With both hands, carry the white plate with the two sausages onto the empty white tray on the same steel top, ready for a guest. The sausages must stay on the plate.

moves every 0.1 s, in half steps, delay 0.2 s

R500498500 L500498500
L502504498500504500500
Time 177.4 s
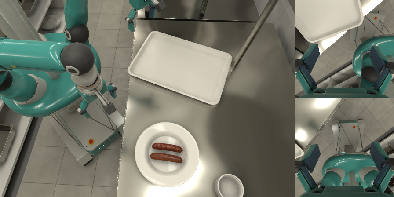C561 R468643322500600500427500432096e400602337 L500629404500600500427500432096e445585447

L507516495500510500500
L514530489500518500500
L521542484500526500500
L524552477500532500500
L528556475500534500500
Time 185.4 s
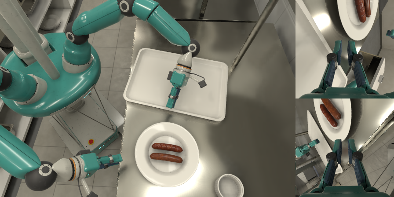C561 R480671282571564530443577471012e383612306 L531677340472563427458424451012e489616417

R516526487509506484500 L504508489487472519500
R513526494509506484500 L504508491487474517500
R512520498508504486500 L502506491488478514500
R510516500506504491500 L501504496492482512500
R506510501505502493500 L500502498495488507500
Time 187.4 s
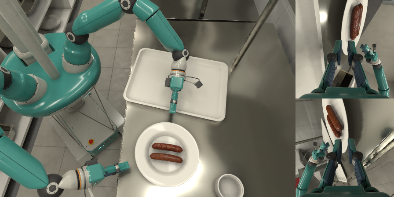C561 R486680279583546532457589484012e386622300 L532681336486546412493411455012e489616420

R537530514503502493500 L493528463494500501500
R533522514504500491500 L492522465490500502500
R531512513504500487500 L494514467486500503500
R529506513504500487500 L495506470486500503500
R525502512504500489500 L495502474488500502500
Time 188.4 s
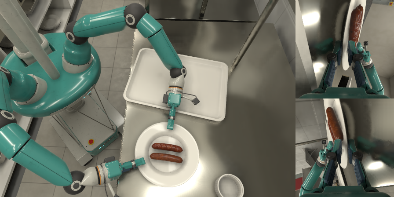C561 R500689284588534534468594488012e396634300 L530689322485534407495406466012e494626411

hold
hold
L498496502
hold
R500496502
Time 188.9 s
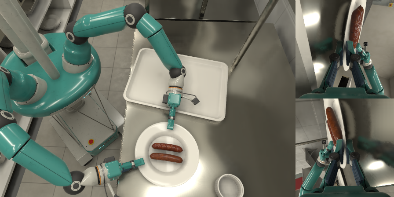C561 R500689284588534534468594488004e396634300 L530689321485534407495406466004e493626411

R500496502498500500500 L498496502502502498500
R500494502496500499500 L498494502499502494500
R500490502493500497500 L498490502499502492500
R499478504493500497500 L497480505499500492500
R499466506493500497500 L496468509
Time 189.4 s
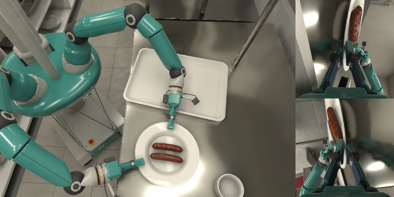C561 R500689284588532534470595488003e396635299 L530689321486532406495405469003e494626412

R503460518494498499500 L498462521501498494500
R506460531494498501500 L500462535503496493500
R511468547494496501500 L502470553503494495500
R515478558494492501500 L502480569503492495500
R519488570496490501500 L503488581503490495500
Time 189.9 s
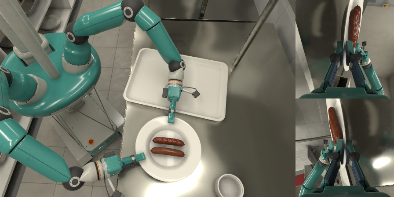C561 R501681289588531535472595486003e395630301 L531681327488531405494405470004e492621416

R520494578496490501500 L504492589505490495500
R522494585494488501500 L504494597503490495500
R523494591492488501500 L504494601503488495500
R523494593494488501500 L505494603504488497500
R523494593494486501500 L505496603504488497500
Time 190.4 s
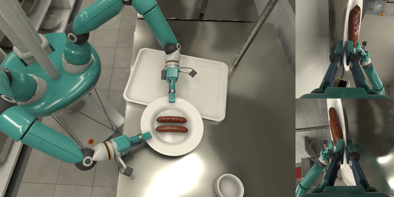C561 R507679309584531544474595483003e400626308 L532680350499531405496405470004e487613429

R525496593494486501500 L503496603504486497500
R525494593496486501500 L505496603504486497500
R525494593496486501500 L504496601503488495500
R524494589494486501500 L504496597506488497500
R523496581494488499500 L504498589506488497500
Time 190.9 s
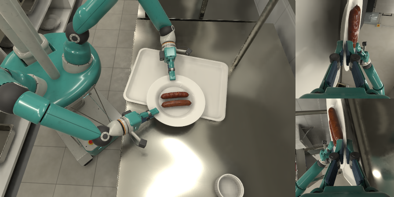C561 R514679334578532554476595479004e407624318 L534679378511530405501405469004e482608444

R520500574496490499500 L504500579504490497500
R518504564496490499500 L502504569504492497500
R514510554496492501500 L503510558504494497500
R509516539496494499500 L501518540504496497500
R507522525 L501524526504498497500
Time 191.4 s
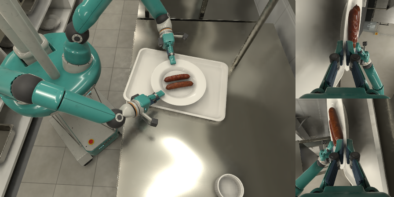C561 R520680355572532562478595476004e415627327 L535680400520531407504405469004e478607453

R503524514 L501526514
R501520508496500501500 L499522506506500497500
R499514504496500503500 L498514502506500499500
R498506502496500503500 L498508500506500501500
L498504500
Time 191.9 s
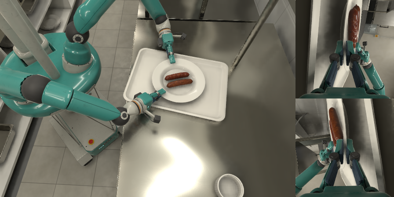C561 R522687360570532564479595476004e419631330 L536687406522531408504405469004e480610456

R498498500
L498498500504502499500
hold
hold
R498496502500498502510 L498498500502502500510
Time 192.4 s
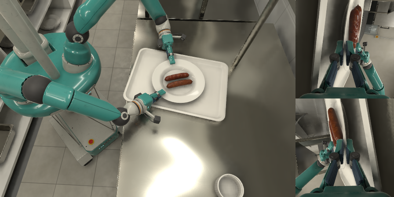C561 R522688360570532563478595476004e419632330 L536688406522532408506405469004e480611456

R498496502501498504506 L498496500504502501506
R498498502499498504500 L498496500504502501500
R498496500497500505500 L498496502504502501500
R493494495495500507500 L498494511509500502500
R485490486492500510500 L496490521513500504500
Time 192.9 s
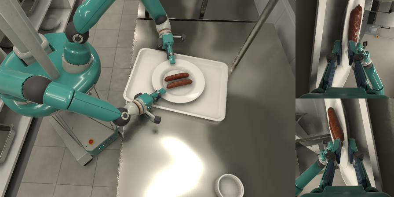C561 R522688360569533564476594477014e419632330 L536688406521533408507406467012e480611456

R473480476490500510500 L490478534515500503500
R464468470490500510500 L488466545513500504500
R461446466492500510500 L487446549511500502500
R461430466495500507500 L488430547506500501500
R469424473497500505500 L489426541504500501500
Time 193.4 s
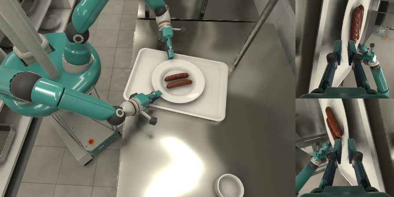C561 R516682354566544561468590470012e415625328 L534683414520544412510410457012e474605457

R478428480496500503500 L493430530504502501500
R486444488496498503500 L495444519504502501500
R491460494 L498460513
R495478497 L499478506
hold
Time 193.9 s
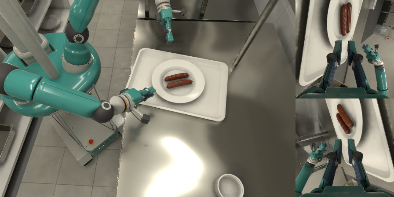C561 R509665348564548560465588467012e405613327 L532665422519548415511413453012e464597456

hold
hold
hold
R490488492 L499484492503496506540
R478480480 L501470482504494511540
R459472465 L501466461507492517540
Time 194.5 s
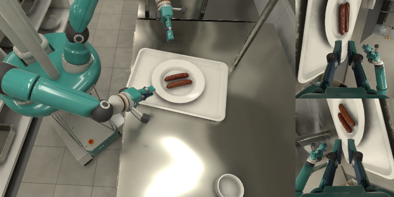C561 R509664348564548560465588467012e405612327 L532664423519549415511413453012e463596456

R449472454 L503472440510490523540
R439474444 L504480424513486528540
R432480437 L505488414513484528540
R429484434 L506496411515484528540
R429488434 L506502411515484528530
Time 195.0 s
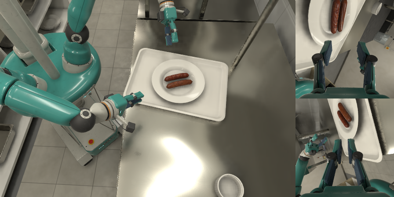C561 R496657336564548559465588467012e395606322 L533657408516560422533422447059e458592451

R429492434 L506506413515482528500
R429492436 L505510414515480528500
R437492443 L505512414517480525500
R446492451 L505514414517480525500
R461492464 L506518413516480523500
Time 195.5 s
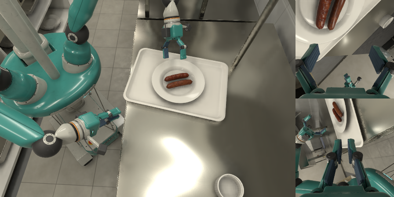C561 R476655318565548560465588467012e380602315 L534659383510575434560443444095e463592443

R473492476 L506522413516480523500
R486496488 L505524414516478523500
L505526416518476523500
L505530416518476521500
L505534416516476519500
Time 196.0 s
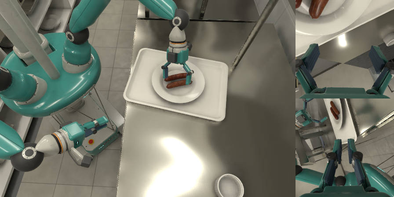C561 R468654310564548560465588467012e374602312 L536666359503586450580468450095e474599428

L505542418516476519500
L504548422516476519500
L502552435515476516500
L503552451513480514500
L501542471508484511500
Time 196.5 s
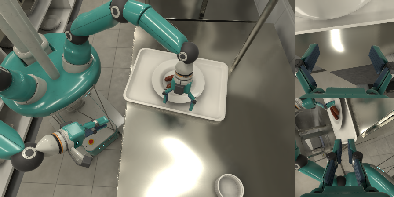C561 R469654310564548560465588467012e374602312 L538677337496593465594492466095e484614405

L500532488505490505500
L499514496502494502500
hold
L500496502
hold
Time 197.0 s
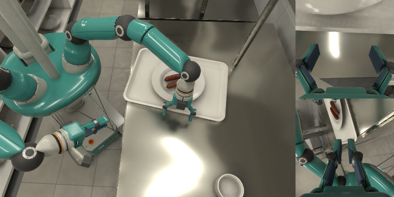C561 R468654310564548560465588467012e374602312 L538687331493595470597500476095e487626394

hold
hold
L498512502
L501526504
L502528512
L503520516
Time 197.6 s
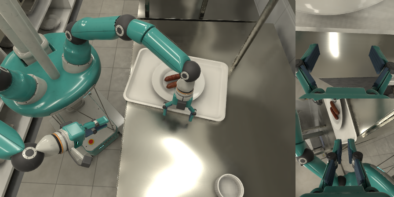C561 R468654310564548560465588467012e374602312 L538688331493595470597500476095e487626395

L502510520
L502502520
L500498524
L500498533
L500498547
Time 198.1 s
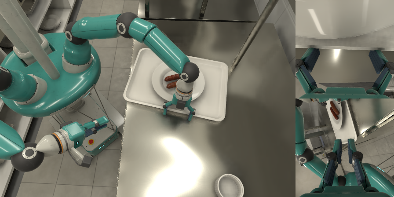C561 R468654310564548560465588467012e374602312 L539693335493595470597500476095e488625398

L500498557500502500500
L500498565
L500496569
L499496563
L500496553
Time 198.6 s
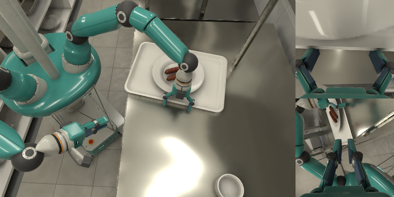C561 R468654310564548560465588467012e374602312 L539693347493595470597500475096e488619407

L499498541
L500498531
L499498516
hold
hold
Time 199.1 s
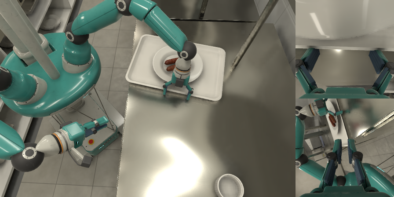C561 R468654310564548560465588467012e374602312 L539693360493595470597500475096e487614416

L498486490
L494474481
L491456475
L491440471
L493428473
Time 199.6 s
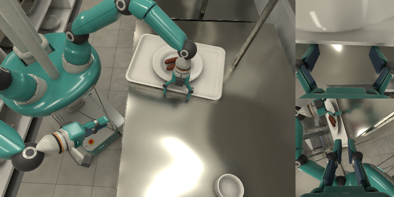C561 R469654310564548560465588467012e374602312 L539691359493595470597500476095e486613415

L493422475
L494428479
L493438483
L496454489
L497466494
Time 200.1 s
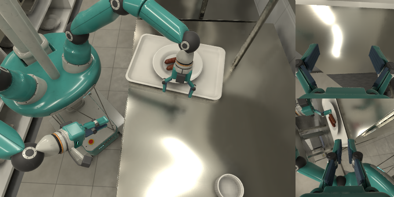C561 R468654310564548560465588467012e374602312 L537673352493595470597500476095e483610411

L498482498
hold
hold
hold
hold
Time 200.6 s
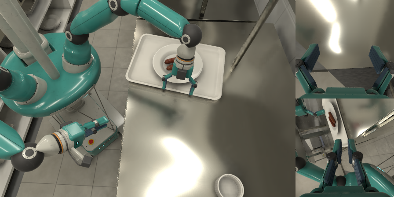C561 R468654310564548560465588467012e374602312 L536666350493595470597500476095e482610410

hold
hold
hold
hold
hold
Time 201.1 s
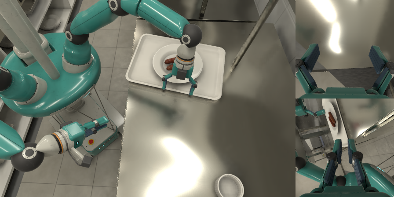C561 R469654310564548560465588467012e374602312 L536666350493595470597500476095e482610410

hold
